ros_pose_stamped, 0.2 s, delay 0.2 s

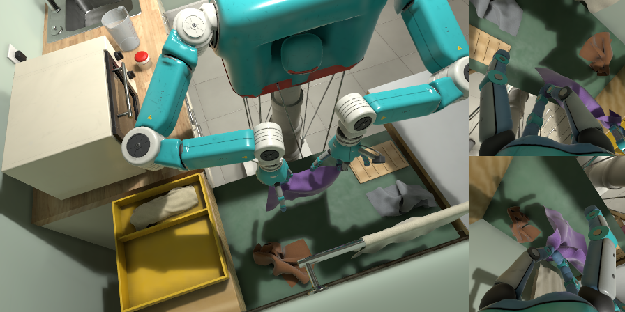R 383 -178 1015, 9 2 -100, -2 100 2, 0, tips 0 7 120, 75 0 121, 0 20 120, -75 0 121. L 385 17 1013, 15 -3 -99, 97 -21 15, 0, tips 0 4 124, 75 0 122, 0 -4 127, -75 0 122. Base. Camera 670 -264 1773, -48 0 -88, 25 96 -14
right_pose: {position: {x: 0.3835, y: -0.1781, z: 1.0147}, orientation: {x: -0.007, y: 0.999, z: 0.011, w: 0.046}}
right_gripper: {position: 0.0000}
right_thumb: {thumb_x: 0.0000, thumb_y: 0.0066, thumb_z: 0.1196}
right_index: {index_x: 0.0751, index_y: 0.0000, index_z: 0.1214}
right_middle: {middle_x: 0.0000, middle_y: 0.0197, middle_z: 0.1200}
right_ring: {ring_x: -0.0754, ring_y: 0.0000, ring_z: 0.1214}
left_pose: {position: {x: 0.3848, y: 0.0173, z: 1.0126}, orientation: {x: 0.775, y: 0.627, z: 0.047, w: 0.060}}
left_gripper: {position: 0.0000}
left_thumb: {thumb_x: 0.0000, thumb_y: 0.0043, thumb_z: 0.1243}
left_index: {index_x: 0.0752, index_y: 0.0000, index_z: 0.1220}
left_middle: {middle_x: 0.0000, middle_y: -0.0038, middle_z: 0.1270}
left_ring: {ring_x: -0.0752, ring_y: 0.0000, ring_z: 0.1222}
base: {forward: 0.0000, left: 0.0000, turn_left: 0.000}

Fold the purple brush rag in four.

right_pose: {position: {x: 0.3887, y: -0.1774, z: 1.0137}, orientation: {x: 0.117, y: 0.993, z: 0.009, w: 0.030}}
right_thumb: {thumb_x: 0.0000, thumb_y: 0.0196, thumb_z: 0.1091}
right_index: {index_x: 0.0760, index_y: 0.0000, index_z: 0.1215}
right_middle: {middle_x: 0.0000, middle_y: -0.0002, middle_z: 0.1098}
right_ring: {ring_x: -0.0760, ring_y: 0.0000, ring_z: 0.1215}
left_pose: {position: {x: 0.3904, y: 0.0183, z: 1.0120}, orientation: {x: 0.768, y: 0.637, z: 0.039, w: 0.049}}
left_thumb: {thumb_x: 0.0000, thumb_y: -0.0165, thumb_z: 0.1091}
left_index: {index_x: 0.0751, index_y: 0.0000, index_z: 0.1220}
left_middle: {middle_x: 0.0000, middle_y: 0.0305, middle_z: 0.1026}
left_ring: {ring_x: -0.0751, ring_y: 0.0000, ring_z: 0.1222}
